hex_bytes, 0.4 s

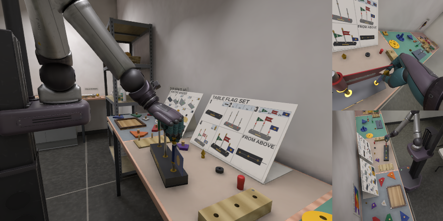R 29 198 520, 14 98 15, 89 -6 -45, 1, tips 19 35 124, 16 56 125, 7 45 62, -10 43 56, -22 42 51. Base. Camera 353, 0 19 98, 100 0 0

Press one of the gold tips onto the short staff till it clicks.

81A810785800800800FFF7DF7268807CC8C288F800800800800800800800800800800800800
